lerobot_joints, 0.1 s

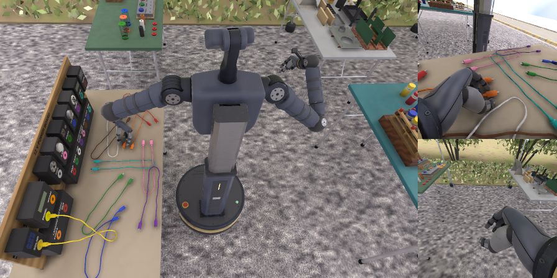R joints -20 51 46 128 74 -80 41, 407 -398 1117, 19 50 -85, 94 -34 0, 13, tips 15 27 124, 16 67 126, 6 43 74, -10 40 66, -22 39 60. L joints -1 65 -34 60 95 -103 -109, 127 544 798, -69 15 -70, 21 98 0, 14, tips 15 -26 124, 15 -67 126, 7 -43 74, -10 -40 66, -21 -39 60. Torso joints 783. Base. Camera -717 177 2057, 56 -9 -82, -8 -100 6
{"right_j1.pos": -19.8, "right_j2.pos": 51.0, "right_j3.pos": 46.5, "right_j4.pos": 128.3, "right_j5.pos": 73.9, "right_j6.pos": -79.5, "right_j7.pos": 41.0, "right_grip.pos": 14, "right_thumb_x.pos": 15.1, "right_thumb_y.pos": 27.2, "right_thumb_z.pos": 123.9, "right_index_x.pos": 15.6, "right_index_y.pos": 67.4, "right_index_z.pos": 125.8, "right_middle_x.pos": 6.1, "right_middle_y.pos": 43.2, "right_middle_z.pos": 74.4, "right_ring_x.pos": -10.1, "right_ring_y.pos": 40.0, "right_ring_z.pos": 66.4, "right_little_x.pos": -21.7, "right_little_y.pos": 39.3, "right_little_z.pos": 60.1, "left_j1.pos": -0.7, "left_j2.pos": 65.0, "left_j3.pos": -34.5, "left_j4.pos": 59.7, "left_j5.pos": 94.9, "left_j6.pos": -102.9, "left_j7.pos": -109.5, "left_grip.pos": 14, "left_thumb_x.pos": 15.2, "left_thumb_y.pos": -26.4, "left_thumb_z.pos": 124.1, "left_index_x.pos": 15.3, "left_index_y.pos": -67.2, "left_index_z.pos": 125.8, "left_middle_x.pos": 6.6, "left_middle_y.pos": -43.4, "left_middle_z.pos": 74.5, "left_ring_x.pos": -9.8, "left_ring_y.pos": -40.2, "left_ring_z.pos": 66.1, "left_little_x.pos": -21.1, "left_little_y.pos": -38.7, "left_little_z.pos": 59.8, "t1.pos": 782.9, "forward.pos": 0.0, "left.pos": 0.0, "turn_left.pos": 0.0}

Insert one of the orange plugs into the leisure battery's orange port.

{"right_j1.pos": -19.8, "right_j2.pos": 51.0, "right_j3.pos": 46.5, "right_j4.pos": 128.3, "right_j5.pos": 73.9, "right_j6.pos": -79.5, "right_j7.pos": 41.1, "right_grip.pos": 13, "right_thumb_x.pos": 15.2, "right_thumb_y.pos": 27.1, "right_thumb_z.pos": 123.9, "right_index_x.pos": 15.6, "right_index_y.pos": 67.1, "right_index_z.pos": 125.0, "right_middle_x.pos": 6.0, "right_middle_y.pos": 43.2, "right_middle_z.pos": 74.5, "right_ring_x.pos": -10.2, "right_ring_y.pos": 40.1, "right_ring_z.pos": 66.2, "right_little_x.pos": -21.4, "right_little_y.pos": 39.3, "right_little_z.pos": 60.1, "left_j1.pos": -0.2, "left_j2.pos": 64.1, "left_j3.pos": -34.8, "left_j4.pos": 58.6, "left_j5.pos": 94.1, "left_j6.pos": -102.6, "left_j7.pos": -110.0, "left_grip.pos": 14, "left_thumb_x.pos": 15.2, "left_thumb_y.pos": -26.6, "left_thumb_z.pos": 124.1, "left_index_x.pos": 15.1, "left_index_y.pos": -67.0, "left_index_z.pos": 125.8, "left_middle_x.pos": 6.5, "left_middle_y.pos": -43.5, "left_middle_z.pos": 74.6, "left_ring_x.pos": -9.8, "left_ring_y.pos": -40.2, "left_ring_z.pos": 65.8, "left_little_x.pos": -20.9, "left_little_y.pos": -38.7, "left_little_z.pos": 59.8, "t1.pos": 783.0, "forward.pos": 0.0, "left.pos": 0.0, "turn_left.pos": 0.0}
